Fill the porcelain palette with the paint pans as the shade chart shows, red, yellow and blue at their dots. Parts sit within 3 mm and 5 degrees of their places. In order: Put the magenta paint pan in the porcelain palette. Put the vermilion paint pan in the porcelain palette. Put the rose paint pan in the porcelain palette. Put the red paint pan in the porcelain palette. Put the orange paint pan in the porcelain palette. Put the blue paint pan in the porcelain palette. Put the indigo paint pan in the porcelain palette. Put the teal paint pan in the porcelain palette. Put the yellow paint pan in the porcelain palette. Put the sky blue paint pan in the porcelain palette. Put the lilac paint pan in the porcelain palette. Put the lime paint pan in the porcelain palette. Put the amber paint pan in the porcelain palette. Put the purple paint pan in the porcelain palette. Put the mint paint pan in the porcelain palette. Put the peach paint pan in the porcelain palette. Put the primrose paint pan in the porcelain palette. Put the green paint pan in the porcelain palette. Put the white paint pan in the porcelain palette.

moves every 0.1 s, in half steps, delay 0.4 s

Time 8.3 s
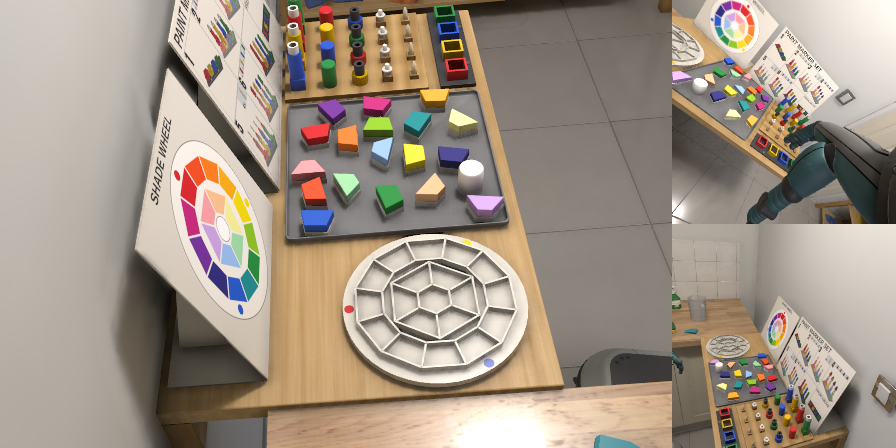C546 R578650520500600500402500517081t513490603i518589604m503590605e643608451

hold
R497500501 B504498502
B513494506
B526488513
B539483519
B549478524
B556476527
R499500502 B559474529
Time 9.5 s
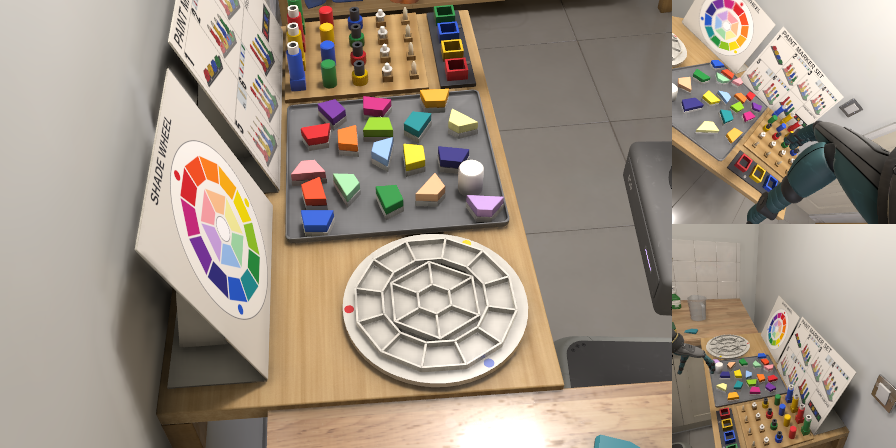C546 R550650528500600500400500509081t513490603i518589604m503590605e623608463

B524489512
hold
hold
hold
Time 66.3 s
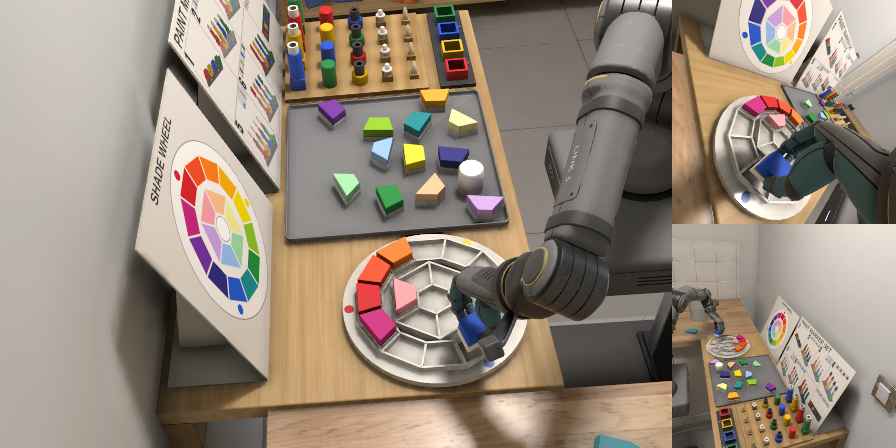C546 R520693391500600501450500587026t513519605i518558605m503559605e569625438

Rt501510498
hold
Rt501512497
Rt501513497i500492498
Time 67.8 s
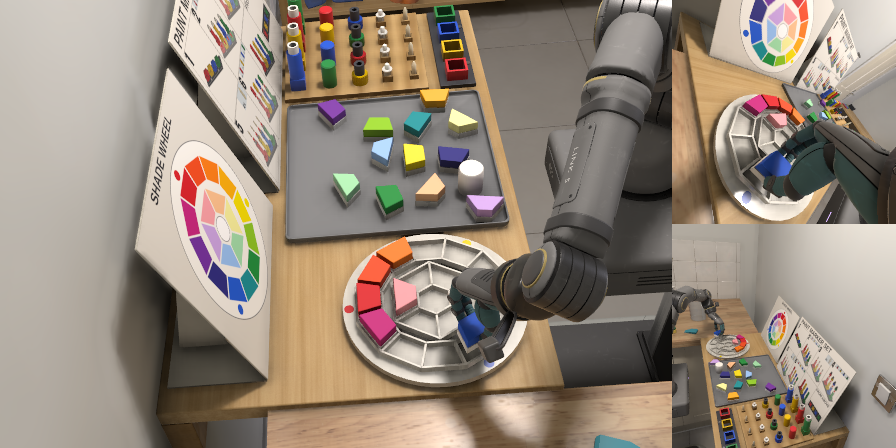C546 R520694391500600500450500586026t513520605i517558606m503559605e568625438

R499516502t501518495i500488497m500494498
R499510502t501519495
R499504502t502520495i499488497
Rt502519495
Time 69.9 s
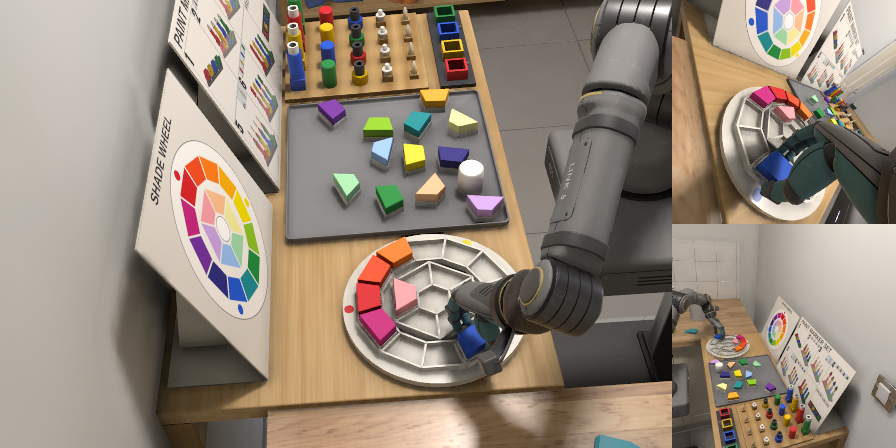C546 R520700392500600500450500586039t513514604i518565606m503566605e568627437

R500466562500516500500
R502478591500524500500
R505486622500532500500
R507490641500538500500
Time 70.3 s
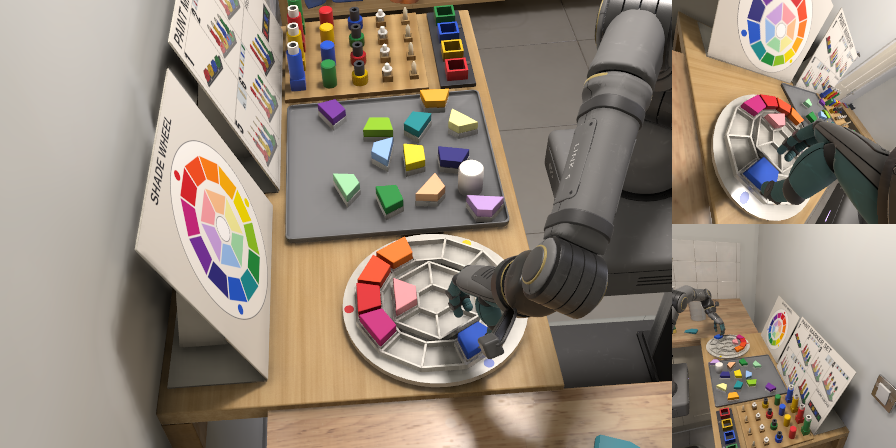C546 R520692392500600500451500587039t513514604i518565606m503566605e569625438

R508494655500542500500
R507498658501542498500
R507500658503542499500
R507500658503542499500
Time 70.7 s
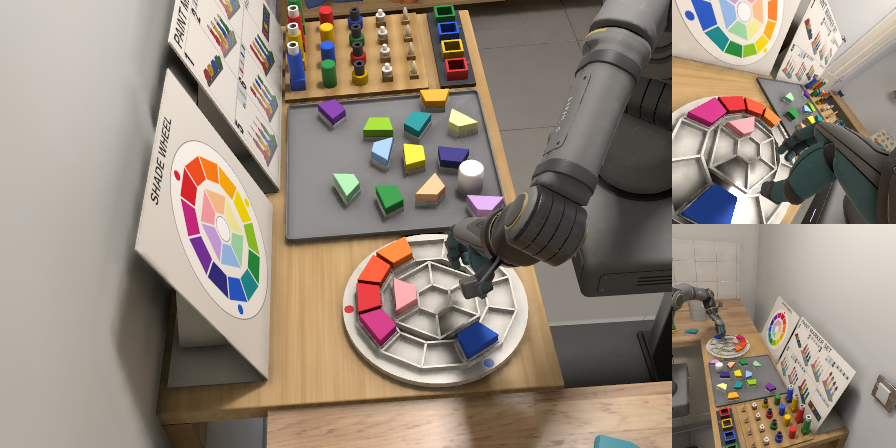C546 R521688409500600500465500594039t513514604i518565606m503566605e572618447

R507500658502544501500
R508502659500544500500
R507506646501540498500
R506510626501534498500
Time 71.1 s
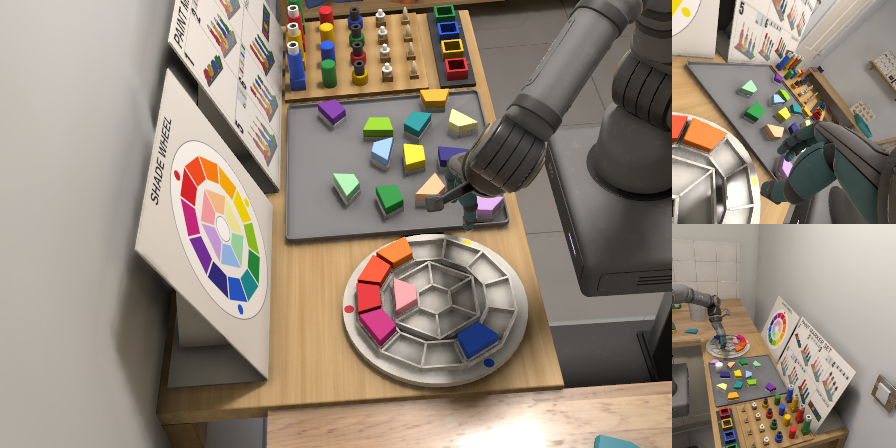C546 R522688437500600500490500599039t513514604i518565606m503566605e579612460

R503516593503524499500
R502522563502516501500
R500528534502508501500
R498536516500504500500
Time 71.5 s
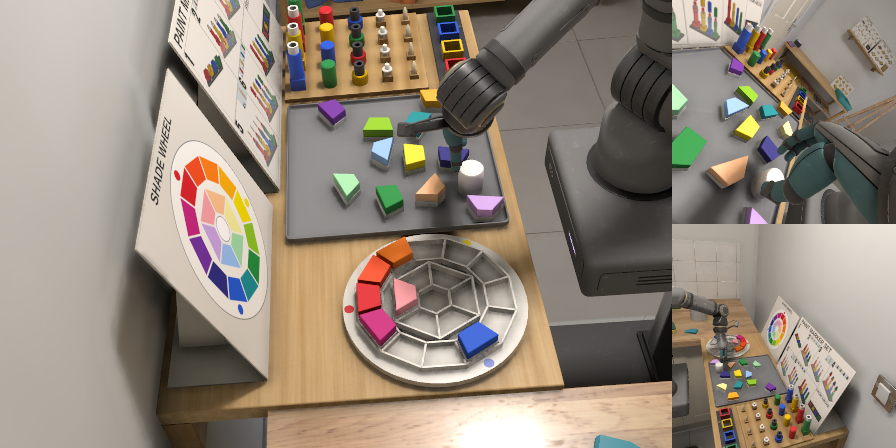C546 R523688464500600499516501599039t513514604i518565606m503566605e586609469

R500530506
R499518502
hold
hold
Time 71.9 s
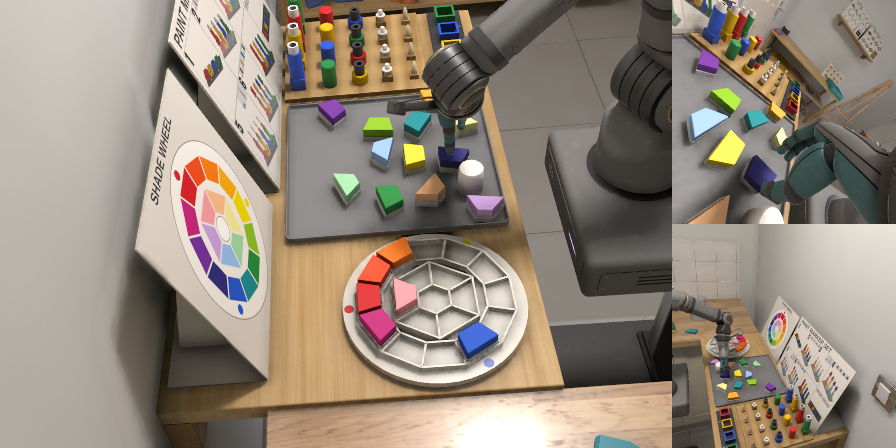C546 R524692474500600500525500597039t513514604i518565606m503566605e586609470

hold
R500518500
R498534499
R500540500
R497530501
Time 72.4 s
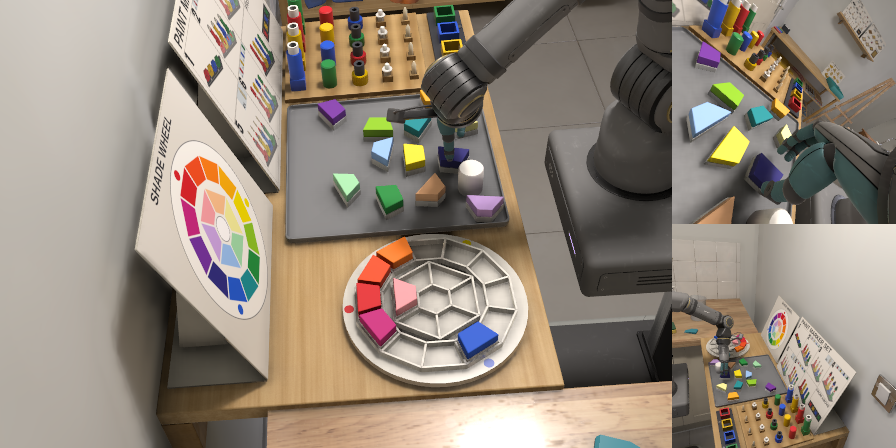C546 R524696475500600500526500597039t513514604i518565606m503566605e584609469

R499516502
hold
hold
hold
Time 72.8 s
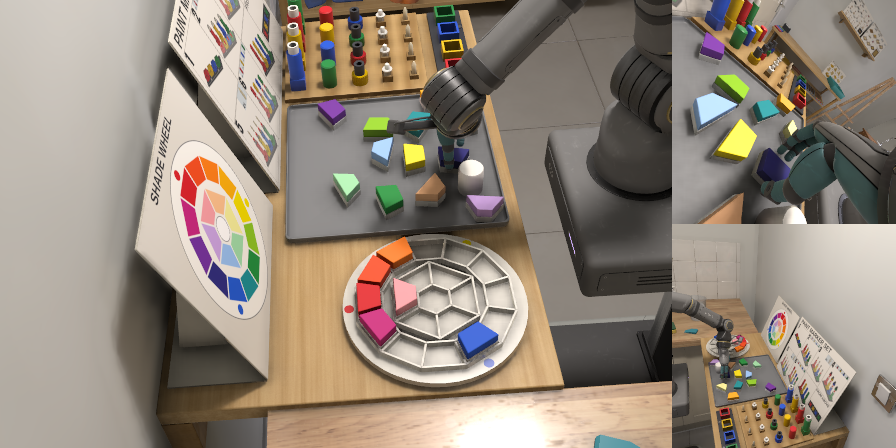C546 R524701475501600500526500597039t513514604i518565606m503566605e581610468

Rt500506500i500494500m500495500
hold
Rt500506500i500494500m500495500
Rt500504500i500496500m500495500
Rt501511498i499492498m501497499
Rt502524493i499484495m501493498
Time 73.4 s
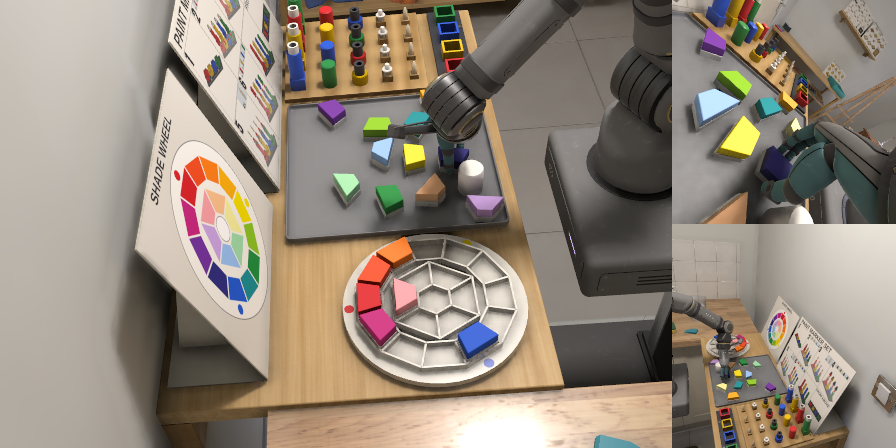C546 R524703475500600500526500597037t513514604i518564606m503565605e580610468

Rt503531487i499479492m501491496
Rt503528489i499481494m500492497
R500484500t503527490m500490497
R499456502t503525491i499482494m500491497
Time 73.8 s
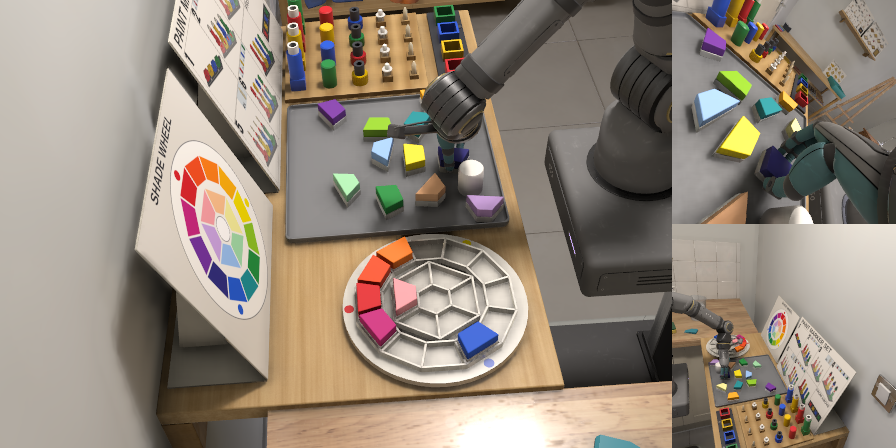C546 R524702475500600500526500597027t513519605i518559606m503559605e580610468

R499430502t503522493i500484495m500492498
R499418502t502517495i500487496m500494498
R498430495500494500500t501513497i500489498m500496499
R497456486500484500500t501511497i500491498
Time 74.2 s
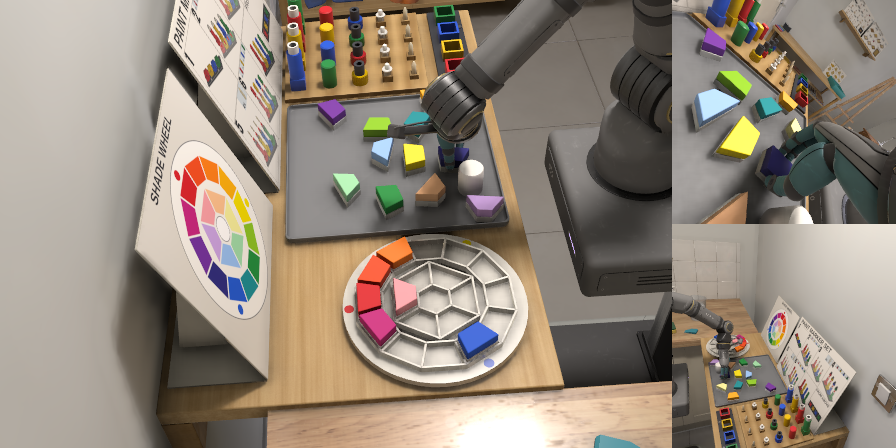C546 R524702475500600500526500597025t512521604i517558605m504559605e581610468

R493480472500468500500t501510498i500492498m500497499
R491490456500448500500t501509498i500493498
R488494440500430500500t501511498i500492498
R488496425500414500500t502517496i499489497m500495499
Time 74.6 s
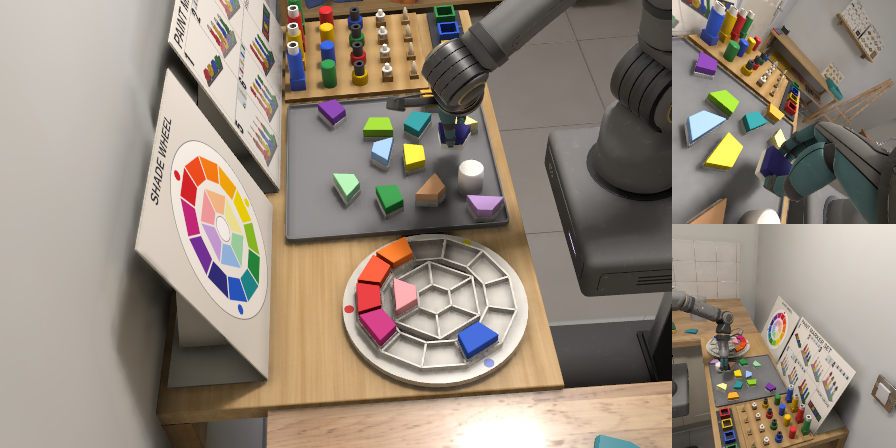C546 R524689475500600500525500597026t513520604i518558605m503559605e587609471

R486498418500404500500t502520494i499487496
R486498413500400500500m500494498
R484500413500400500500t502518495
R484500413498400499500i500488497
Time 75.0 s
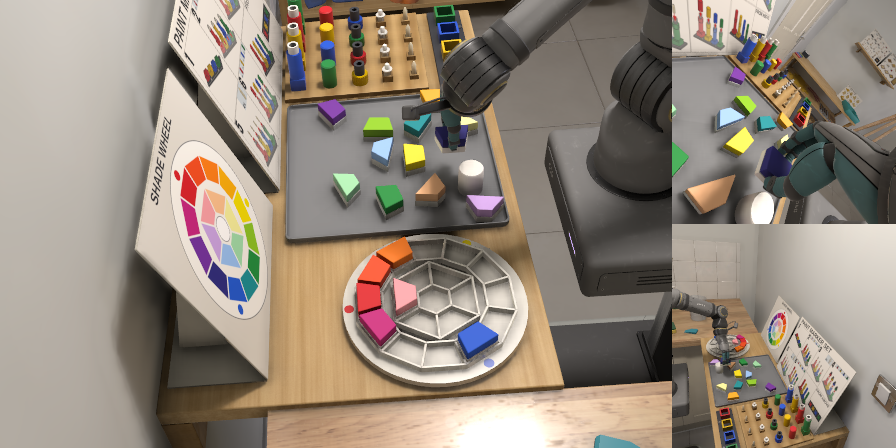C546 R522686468500600500497500600026t512519604i518558605m503559605e591609472

R483500415498400499500
R485500415498400499500t502517496m500495499
R486498413497400501500t501516496i499489497
R486498413498400499500
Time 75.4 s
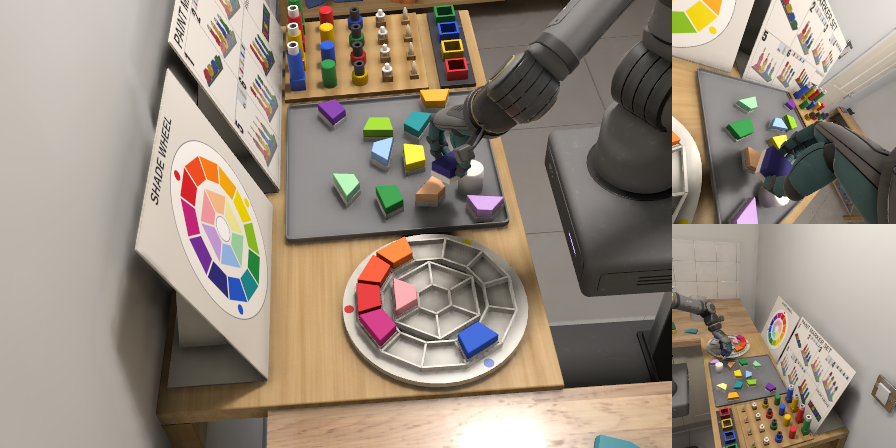C546 R520686452500600501440500580025t513520604i518558605m503559605e597609474

R483498415498400499500t501515496i499490497m500496498
R483500415498402499500
R482500418497404501500t501514497i500490498m501496499
R485500422497410501500t502516496i500489497
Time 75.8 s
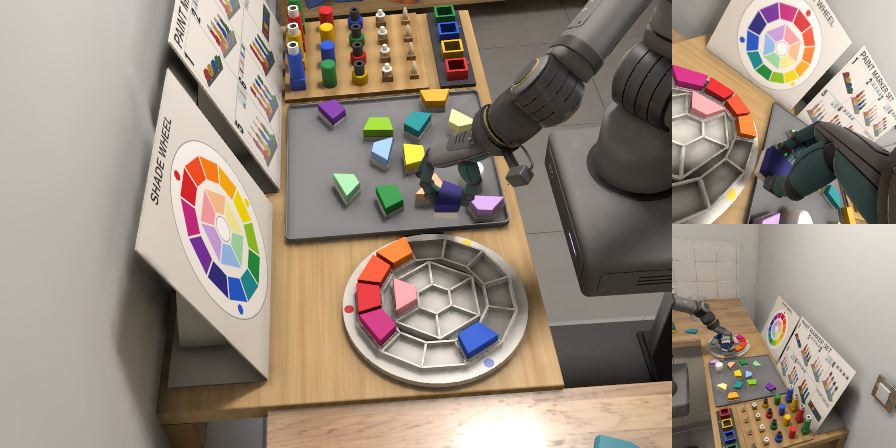C546 R518686436501600501405500530026t513520604i518558605m503559605e599609477

R484498428498414499500t502518495i500487497m500494499
R484498430498418499500m500494498
R484498430498418499500t501516496i499489497m500495498
R483500425497412501500t501514496i499490497
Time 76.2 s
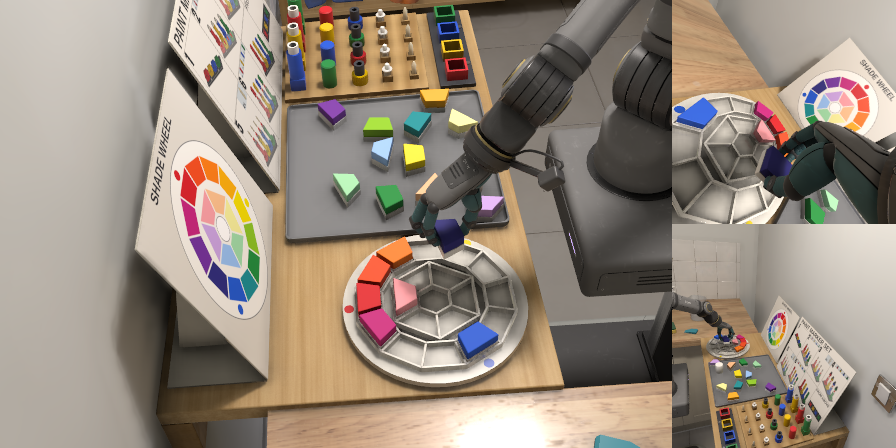C546 R516686420501600501405501469026t513520604i518558605m503559605e596609476

R483500419497406501500t501513497i499491498m500496499e441522414
R485502422496410500500i500491498
R486504430496420499500t502516496i500490497
R489508451498440499500
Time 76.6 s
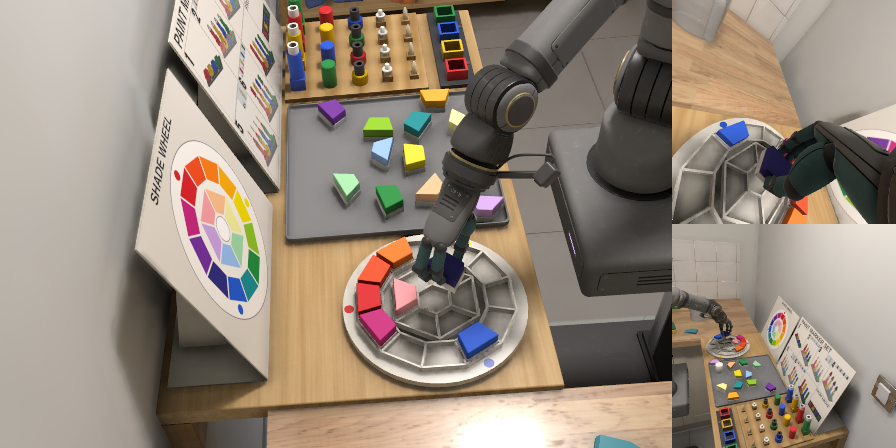C546 R513686407501600501433502426026t513520604i518558606m503559605e588609469

R493512467498458499500t502515496
R497522484499478502500t502516496
R500534496t502517495i499489497m500495498
R499532502t502518495
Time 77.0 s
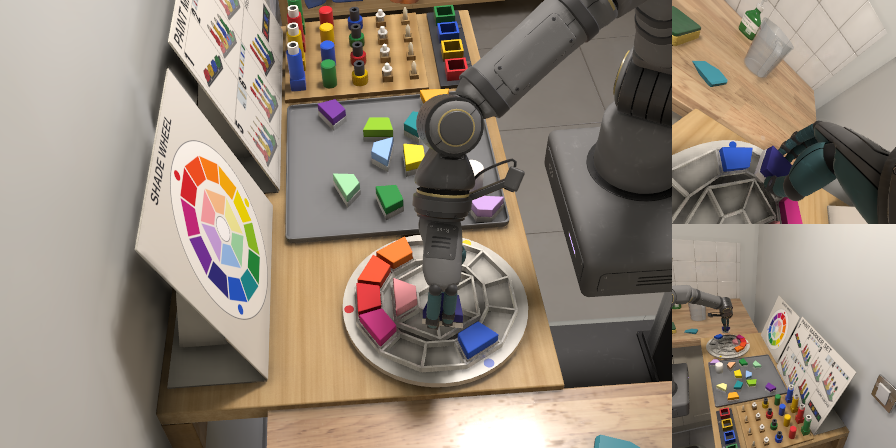C546 R511687393500600501481501402026t512520604i518558606m503559605e577613455

R499520504i499488497
R499506502498500499500t502519495i500487497
hold
R499498502
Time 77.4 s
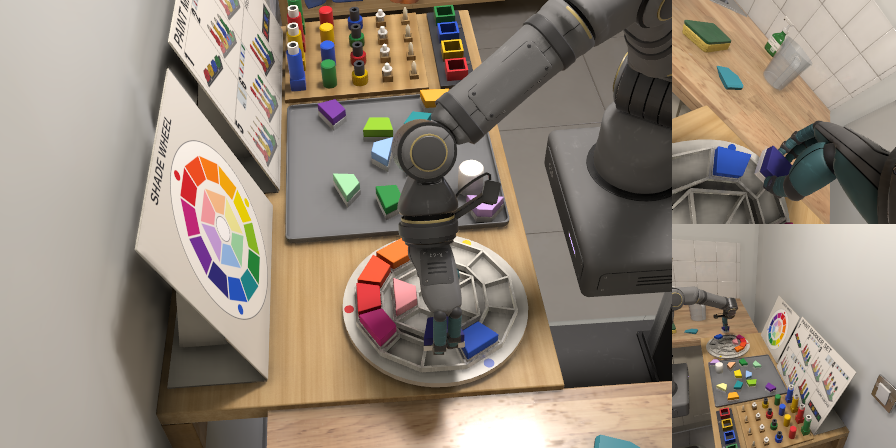C546 R510691388500600500500500400026t513520604i518558605m503559605e572617450

Rt501517496i499488497
R499502504t501516496i499489497
R500510504t501514496i499490497m500496499
R500518504t501513497i500491498
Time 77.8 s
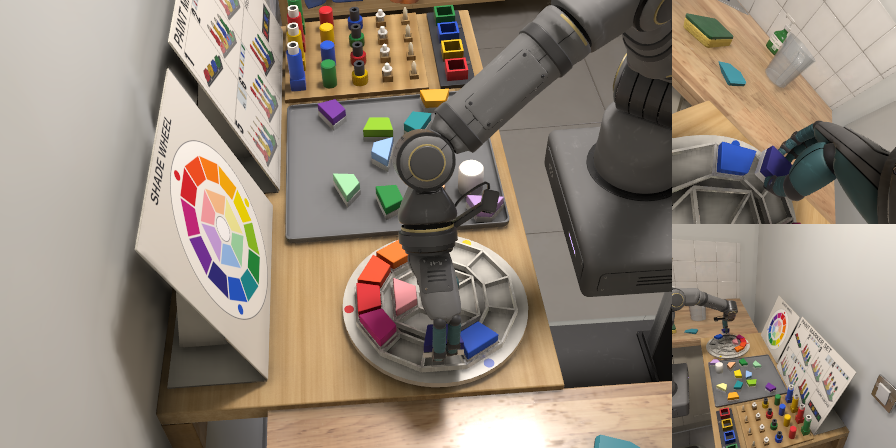C546 R510693388500600500500500400026t513520604i518558606m503559605e571618449

R501522503
R499522502t502514497
R499520502
R499518502
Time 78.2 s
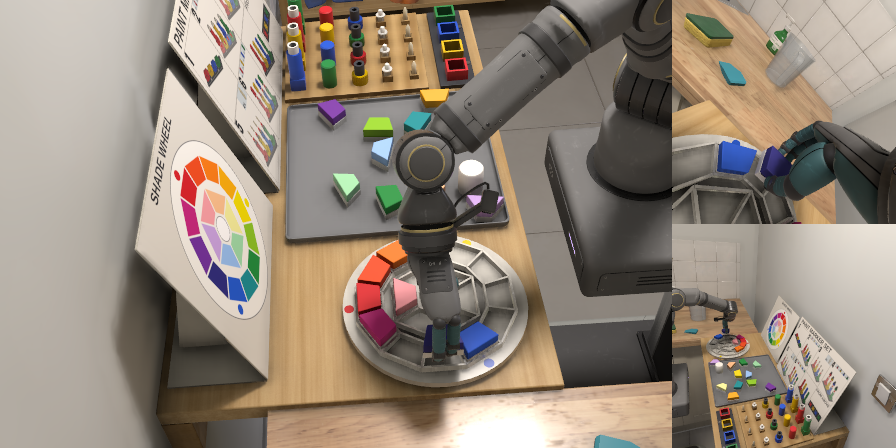C546 R510694389500600500500500400026t512520605i518558606m503559605e571618449

R499516502t501513497
R499510502
R499504502
Rt501512497i499491498
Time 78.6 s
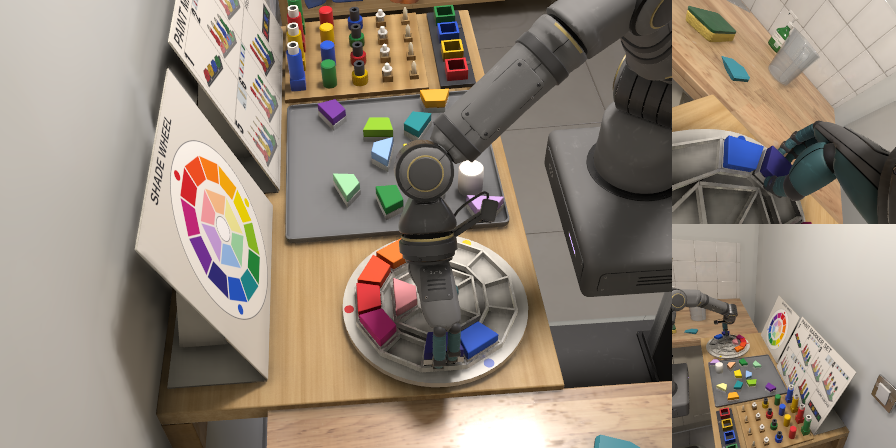C546 R510698389500600500500500400026t513520605i518558606m503559605e570619448

Rm500497499
hold
Rt501511497i500492498
Rt500505499i500496499m500499500
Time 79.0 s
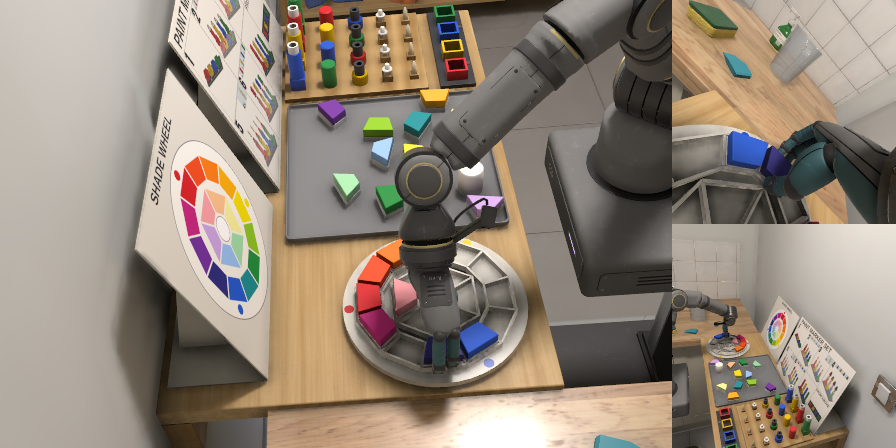C546 R510700389500600500500500400026t513520605i518558606m503559605e569619448

Rt500499500i500501500m500501500
Rt500499500
Rt500499500i500502500m500502500
Rt500498500i500502500m500502500
Rt500496500i500504500m500504500
Rt500495500i500505500m500504500
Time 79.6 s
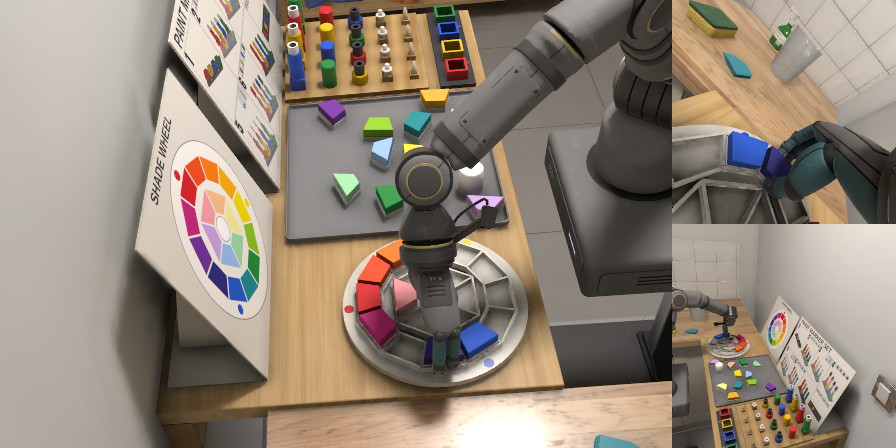C546 R510700389500600500500500400028t513519605i518559606m503560605e569619448

R499500502
Rt500498500
hold
R499476502
R499444502
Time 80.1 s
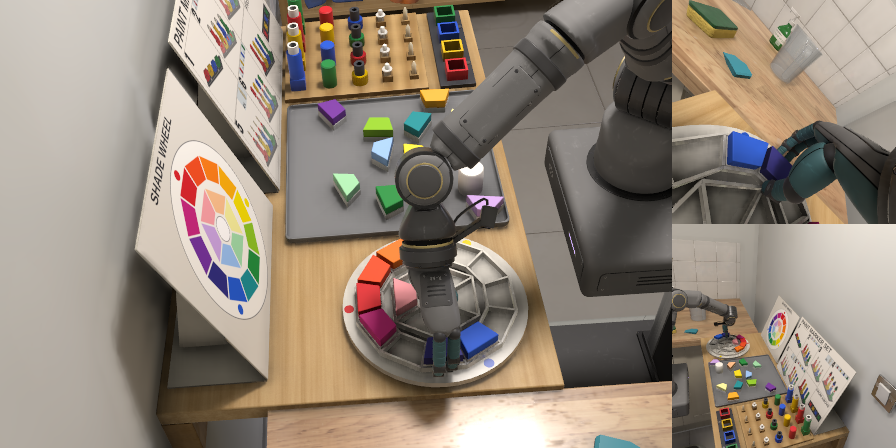C546 R510700389500600500500500400038t512514605i518564606m503565605e569619448

R494430511500492500500m501500500
R486444520500484500500
R465466542500466500500
R446480563500450500500
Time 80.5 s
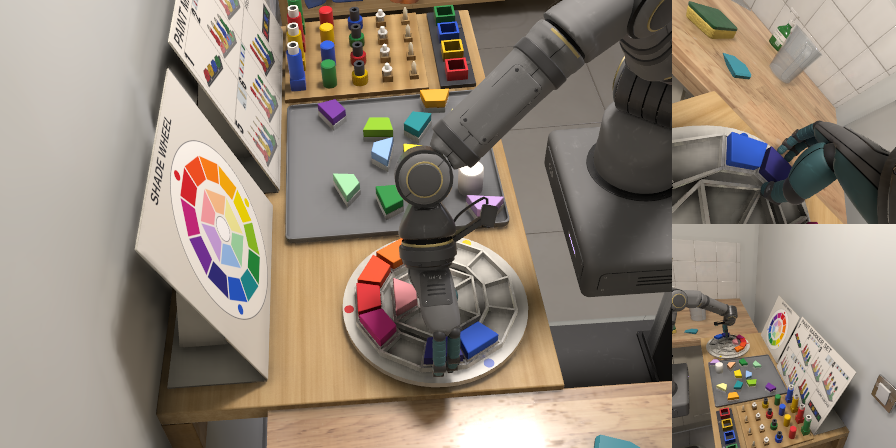C546 R510699388500600500500500400040t512513605i518566606m503565605e569619448

R431486592500440500500e426544493
R427492614501436498500
R434496631500438500500
R443498641500444500500
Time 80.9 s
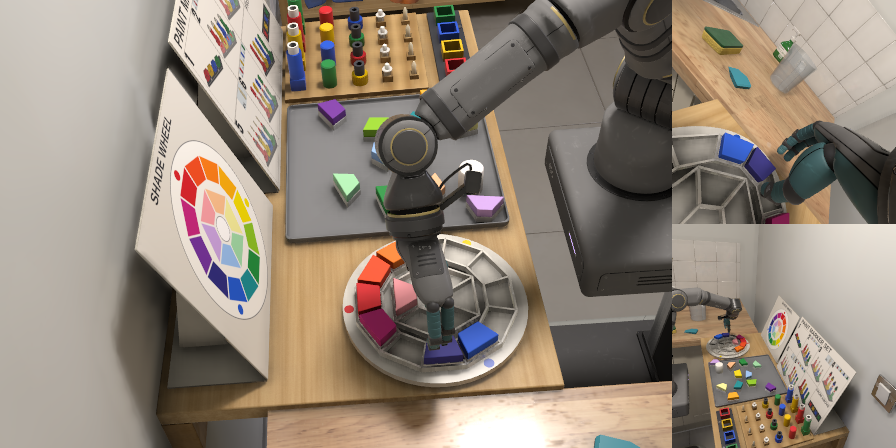C546 R507689393500600500514500401040t512513605i518566606m504565605e569618450

R460498647500452500500
R472500648501458498500
R489500650501464498500
R501500650500468500500e483506539
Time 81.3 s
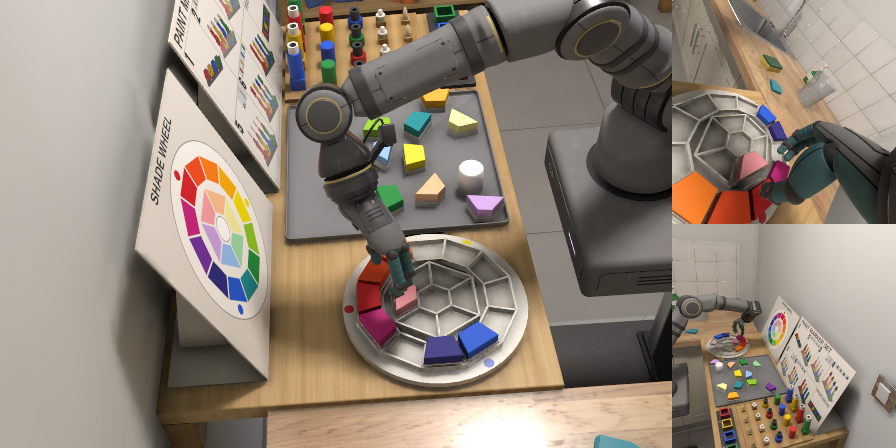C546 R494688413500600500550500413040t512513605i518566606m504565605e555627450

R516498649500474500500
R528498647502476501500
R539498645502480501500e517472551
R552500641502480501500e525466559
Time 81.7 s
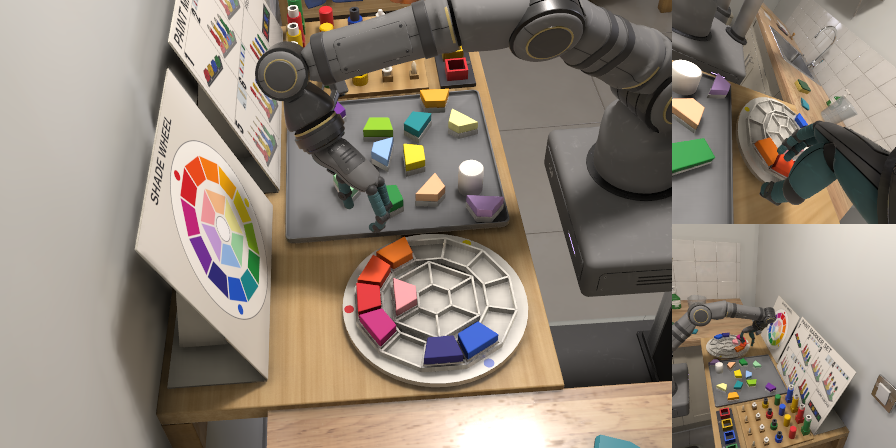C546 R489688436500600500569500427040t512513605i518566606m504565605e546632458

R562500637500484500500e535460565
R572502632503486499500e541462556
R574506616503490499500e542466548
R568510596503492499500e538472536
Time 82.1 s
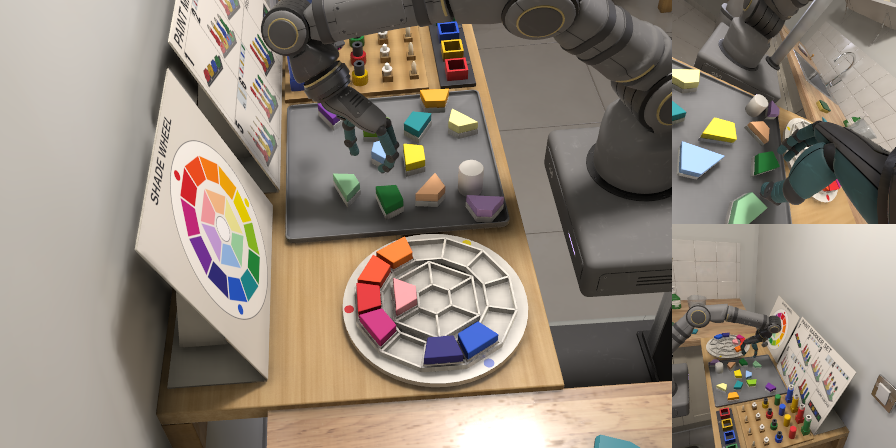C546 R493688462500600499579500439040t512513605i518566606m504565605e547630466

R553516569500494500500e527482525
R536522546
R519530524
R509536510
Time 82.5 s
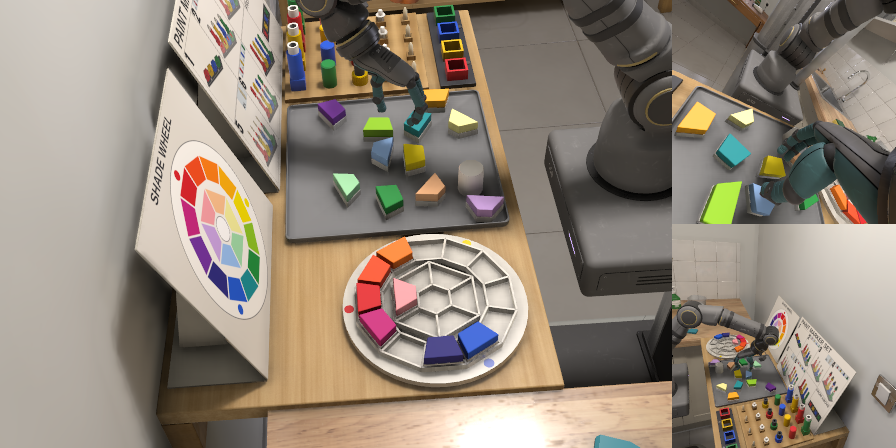C546 R506688488500600500585500447040t512513605i518566606m504565605e553623476

R503530503
R500518500
hold
hold
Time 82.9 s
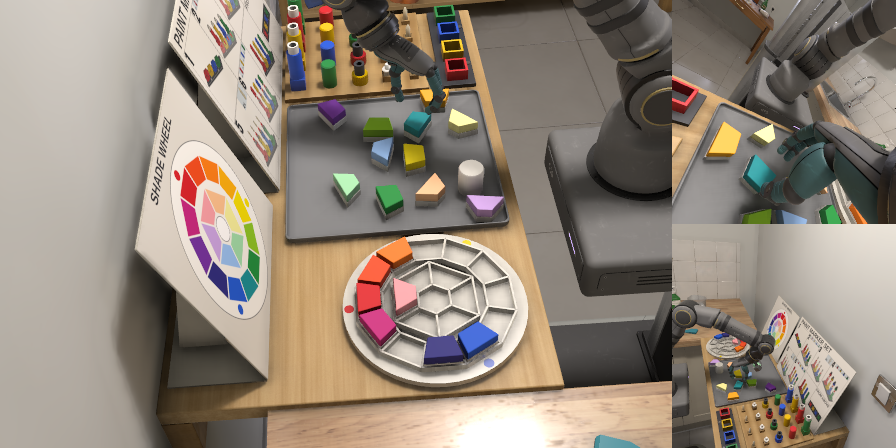C546 R512693496500600499586500448040t512513605i518566606m504565605e557621480

hold
hold
R500516500
R500532500
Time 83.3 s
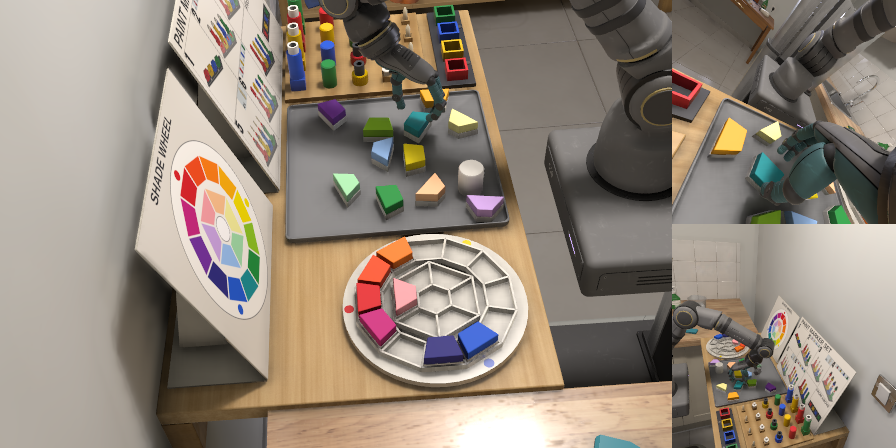C546 R513696496500600499586500448040t512513605i518566606m504565605e556621480

R500538500
R499530502
Re497502507
hold
R500500500
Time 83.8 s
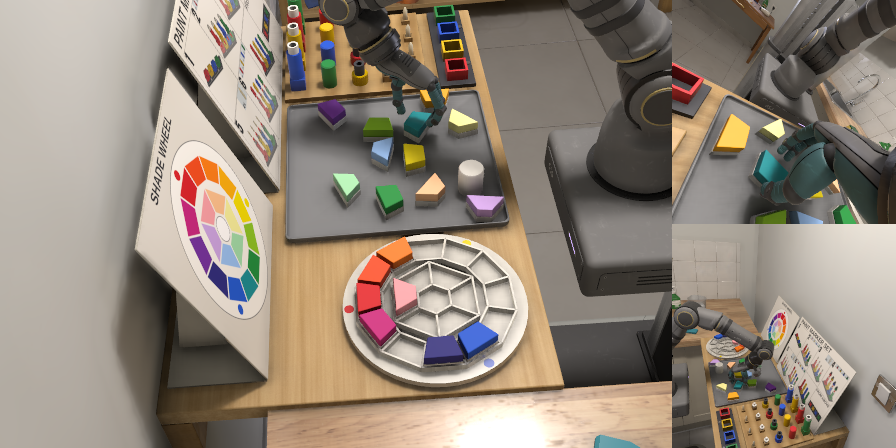C546 R513700496500600499586500448040t512513605i518566606m504565605e555622480

hold
R500500500
hold
hold
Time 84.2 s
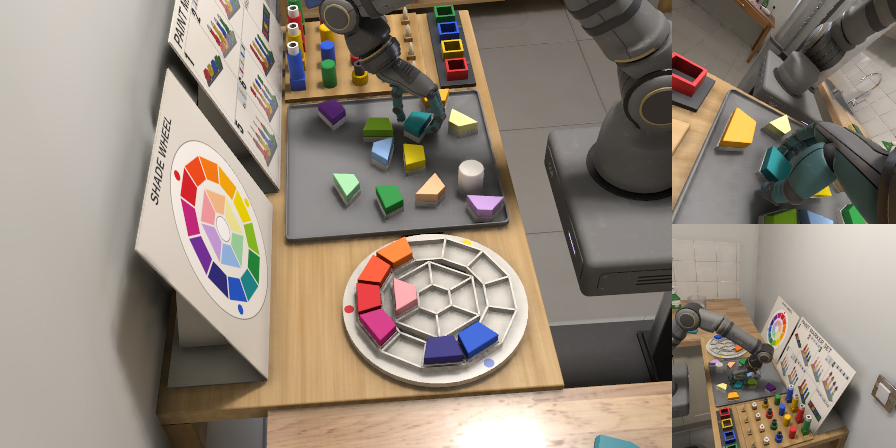C546 R513702497500600499586500448040t512513605i518566606m504565605e554623481

Rt500505500i500494500m500495500
hold
Rt500505500i500493500m500495500
Rt500505500m500495500
Rt500504500
Rt501512497i499491497m500497498
Rt502524492i499483494m500493497
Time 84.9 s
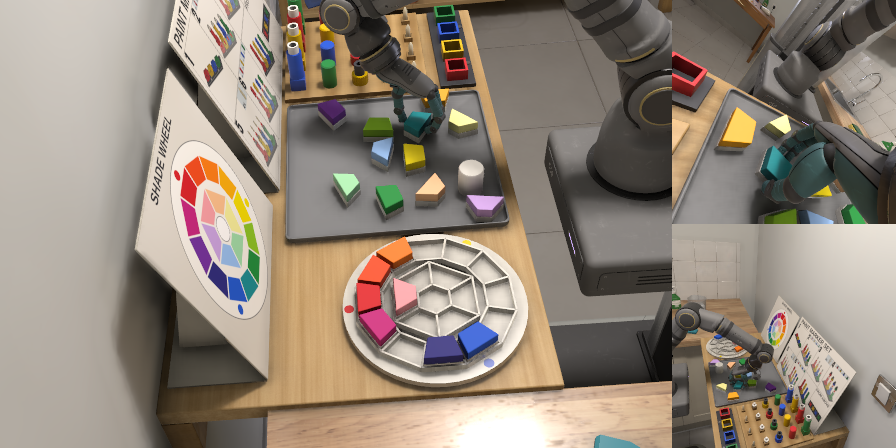C546 R513702496500600499586500448033t512516605i518561606m504562605e554623481

Rt503527490i499481493m500492496
R500478500t503525491i499483494m500493497
R500438500t503526491i499481494m500491497
R501416492t503525492i499482494m500492498
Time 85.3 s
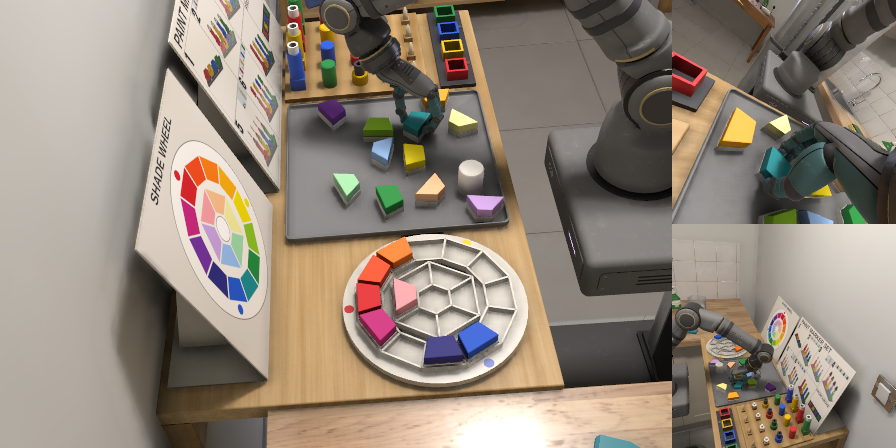C546 R513702496500600499586500448027t513518605i518558606m504559605e554623481

R504426478t502523493i500483495
R508450450t502519495i500486496m500494499
R511468419t501515496i500488497m500496499
R517478387t501512497i500491498m500497499
